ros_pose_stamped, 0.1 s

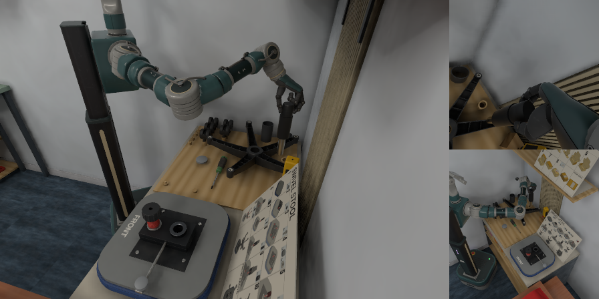R 589 -462 1031, -4 -14 -99, 95 -31 0, 34, tips 15 22 124, 25 72 126, 5 70 125, -10 43 56, -22 42 51. Base. Camera 32 -1149 1429, 33 75 -57, 92 -39 2
pose: {position: {x: 0.5894, y: -0.4618, z: 1.0313}, orientation: {x: 0.806, y: 0.588, z: -0.058, w: 0.043}}
gripper: {position: 0.0340}
thumb: {thumb_x: 0.0154, thumb_y: 0.0217, thumb_z: 0.1242}
index: {index_x: 0.0248, index_y: 0.0717, index_z: 0.1256}
middle: {middle_x: 0.0050, middle_y: 0.0698, middle_z: 0.1250}
ring: {ring_x: -0.0104, ring_y: 0.0427, ring_z: 0.0559}
little: {little_x: -0.0218, little_y: 0.0416, little_z: 0.0510}
base: {forward: 0.0000, left: 0.0000, turn_left: 0.000}

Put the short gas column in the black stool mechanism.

pose: {position: {x: 0.5455, y: -0.4812, z: 1.0395}, orientation: {x: 0.813, y: 0.577, z: -0.058, w: 0.042}}
gripper: {position: 0.0195}
thumb: {thumb_x: 0.0194, thumb_y: 0.0615, thumb_z: 0.1082}
index: {index_x: 0.0214, index_y: 0.0489, index_z: 0.1185}
middle: {middle_x: 0.0051, middle_y: 0.0512, middle_z: 0.1171}
ring: {ring_x: -0.0106, ring_y: 0.0432, ring_z: 0.0556}
little: {little_x: -0.0214, little_y: 0.0416, little_z: 0.0510}
